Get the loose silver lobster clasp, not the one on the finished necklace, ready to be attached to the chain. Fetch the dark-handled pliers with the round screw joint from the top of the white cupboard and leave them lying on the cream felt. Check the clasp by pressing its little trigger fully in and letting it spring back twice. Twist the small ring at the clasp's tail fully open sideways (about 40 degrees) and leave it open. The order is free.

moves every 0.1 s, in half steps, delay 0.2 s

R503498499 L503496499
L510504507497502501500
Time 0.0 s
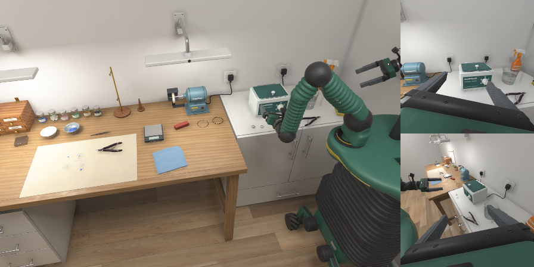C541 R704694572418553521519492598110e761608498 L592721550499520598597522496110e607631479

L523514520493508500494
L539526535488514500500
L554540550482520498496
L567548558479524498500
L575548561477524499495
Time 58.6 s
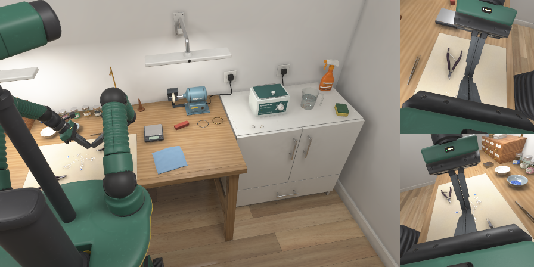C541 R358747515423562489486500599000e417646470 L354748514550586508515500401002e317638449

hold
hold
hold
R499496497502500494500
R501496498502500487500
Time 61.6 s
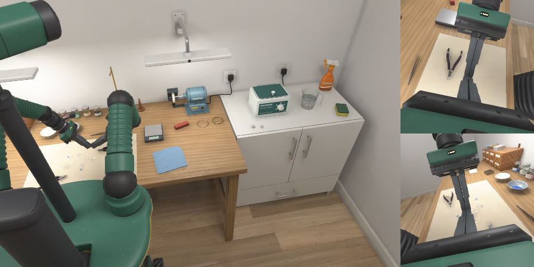C541 R358748515415550487485500599000e422652474 L354748514550586507515500401002e317638449

L501498498500500500497
hold
hold
hold
hold
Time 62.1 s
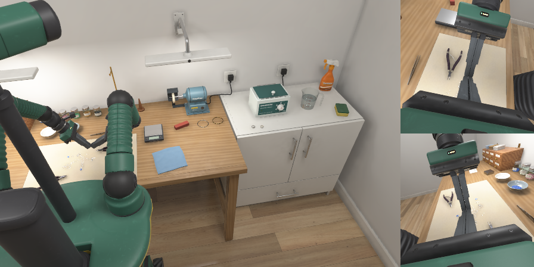C541 R358748515415551487485500599000e422652474 L354748514550586507515500401001e317638449

R499496497502500494500
R501496498502500487500
R501496498502500482500
R501496498503500481500 L499498497
R501496498507498483500
R500496500510496488500
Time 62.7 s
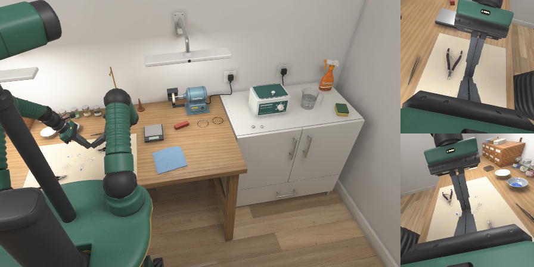C541 R358747515420559488485500599000e418647471 L354748514550586507515500401001e317638449

R502496501516492494500
R502496501522488500500
R502496501524486504500e500500500
R499496502523486505500
R499496502523486505500
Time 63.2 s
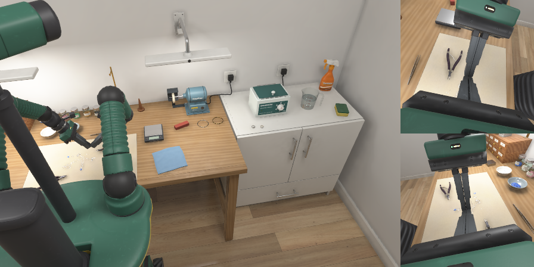C541 R358747515425566492479488597000e417643469 L354748514550586507515500401001e317638449

R499496502524488504500
R499496502524488504500
R499494502522486503500
R499494502522486503500
R499496502524486504500
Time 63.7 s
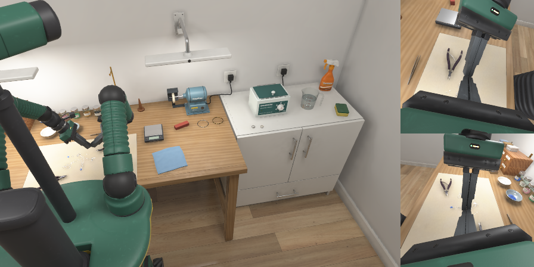C541 R358747516424564496468467589000e419643468 L354748514550586508515500401001e317638449

R499496502524488504500
R499496502524488504500
R499494502523486505500
R499494502521486504500
R499496502519490503500
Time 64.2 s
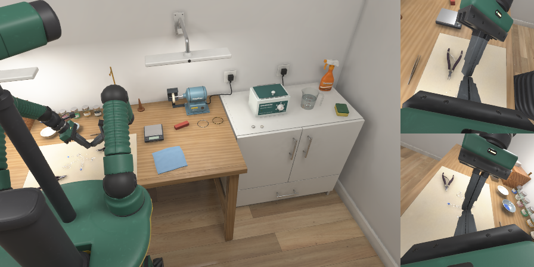C541 R357747517422562500458447573000e421643469 L354748514550586508515500401001e317638449

R500496500515494503500
R500496500509496501500
hold
hold
hold
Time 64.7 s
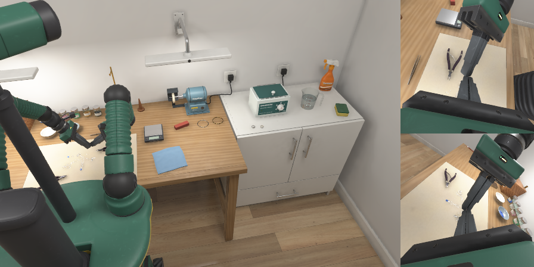C541 R357747517421561502454438564000e423643469 L354748514550586508515500401001e317638449

R498496499504498501500
R498496499511494502500
R498494499517490504500
R500494500521488504500
R499494502522488503500
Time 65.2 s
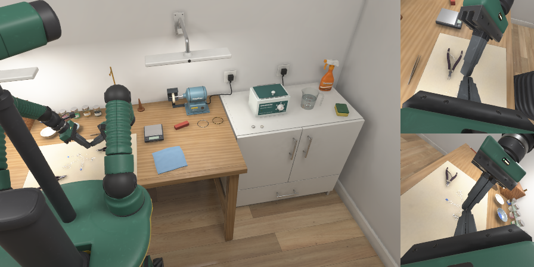C541 R357746517420560503452432556000e424643469 L354748514550586508515500401001e317638449

R497494501522488503500
R497494501523488505500
R498494499521488504500
R500496500518490502500
R498496499515492503500
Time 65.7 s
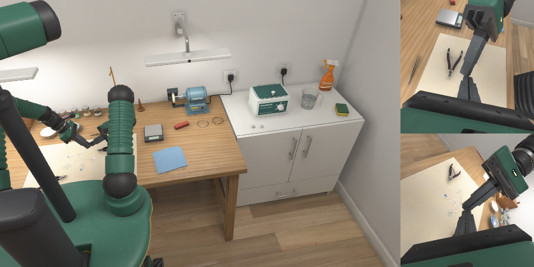C541 R357746518418557505449422537000e426644470 L354748514550586508515500401001e317638449

R498496499
hold
hold
R498496499500500500510
R498496499500500500509
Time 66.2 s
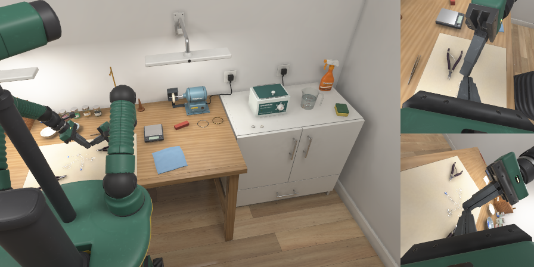C541 R357746518417555506449420530000e427644470 L354748514550586508515500401001e317638449

hold
hold
R502498497
hold
hold
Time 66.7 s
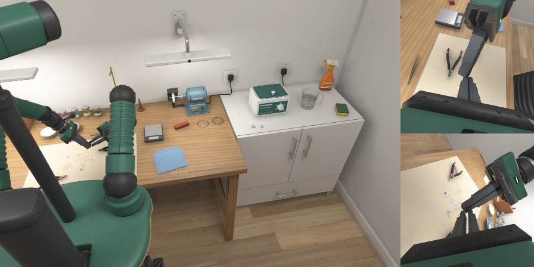C541 R357745518417555506449420530008e427644470 L354748514550586507515500401001e317638449

hold
R501498498496502499500
R501498498491506499500
R501500496487508498500
R501500496482510498500e484498499
R502498497481512497500
R502498497483510496500
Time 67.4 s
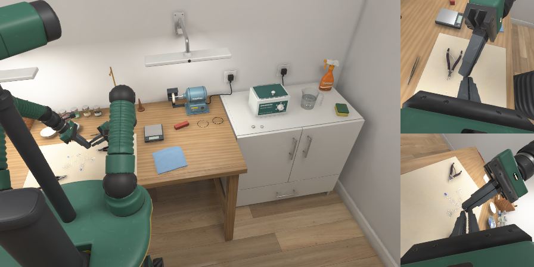C541 R357746517418556505449423538008e426644470 L354748514550586507515500401001e317638449

R501500496487508498500
R499498497491506499500
R501498498494504498500
hold
hold
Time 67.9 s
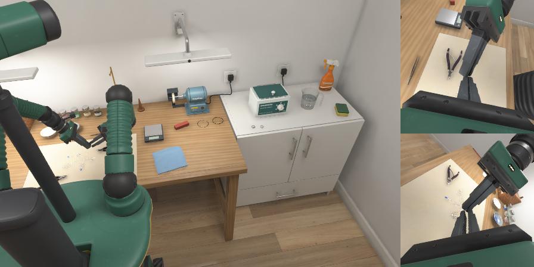C541 R357746517419559504451430552008e424643469 L354748514550586507515500401001e317638449

hold
R499496497
R499496497502500501492
hold
R501498498500500500500
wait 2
